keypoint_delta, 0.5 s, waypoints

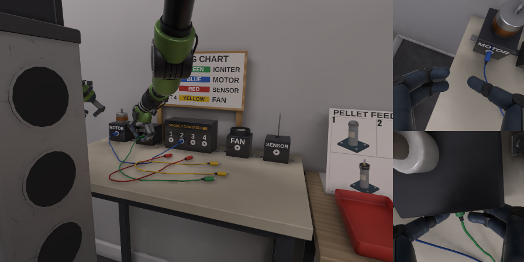R -241 281 1032, -12 98 14, 87 17 -47, 24, tips 0 -21 130, 12 20 130, -12 20 131. L -449 179 1030, -4 85 52, 99 9 -6, 25, tips 0 22 130, 12 -21 130, -12 -21 130. Base. Camera 312, 0 22 97, 100 -2 0

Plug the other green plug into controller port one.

R497476481500499510507501505t500500500i500501500m500500500 L500500501496500500505501499t500500500i500499500m500500500 B500500500
